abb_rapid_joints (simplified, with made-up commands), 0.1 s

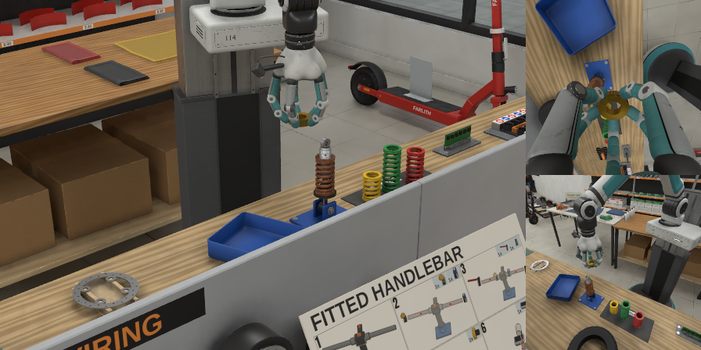R joints 4 35 90 0 55 -144, 652 -37 223, 1 0 -100, -76 65 0, 39, tips 0 -27 146, 27 -9 146, 16 22 146, -16 22 146, -26 -9 146. Torso joints 818. Camera 2231 -593 878, -87 26 -42, 30 95 -2
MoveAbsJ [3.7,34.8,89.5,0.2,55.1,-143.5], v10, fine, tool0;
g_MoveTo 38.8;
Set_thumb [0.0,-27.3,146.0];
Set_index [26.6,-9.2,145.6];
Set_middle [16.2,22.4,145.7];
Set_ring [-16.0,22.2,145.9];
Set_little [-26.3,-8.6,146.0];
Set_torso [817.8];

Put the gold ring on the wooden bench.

MoveAbsJ [5.7,32.5,94.6,0.4,52.7,-136.6], v300, fine, tool0;
g_MoveTo 24.1;
Set_thumb [0.0,-3.2,132.4];
Set_index [-3.9,1.5,126.2];
Set_middle [-1.0,-5.5,124.7];
Set_ring [1.7,-6.1,124.9];
Set_little [5.7,3.7,125.0];
